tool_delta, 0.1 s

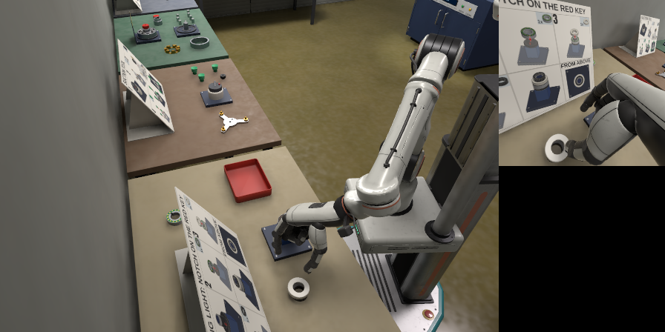R 103 806 530, -20 94 -26, -79 0 61, 45, tips 22 21 176, 22 112 178, 9 63 97, -14 59 85, -32 58 77. Base. Camera 904, -1 67 74, 100 2 0

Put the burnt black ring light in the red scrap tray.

R476536473497494509501t500499500i500500500m500499508r500499507l502497505 B500500500
